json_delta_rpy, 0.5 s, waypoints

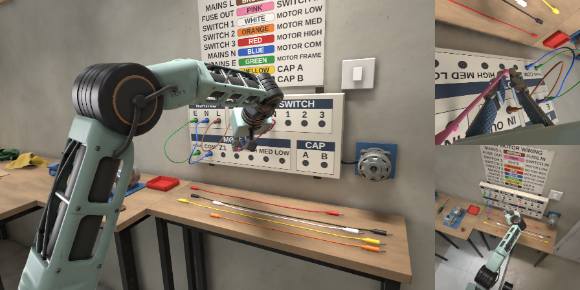R 672 27 204, 58 54 -61, -68 73 0, 11. Base. Camera -86 -352 412, 83 50 -23, 50 -86 -6

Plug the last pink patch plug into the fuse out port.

{"arm": {"position": {"x": -58.6, "y": -0.6, "z": 0.9}, "rotation": {"roll": -0.2, "pitch": -0.1, "yaw": 20.2}, "grip": 0.00}}
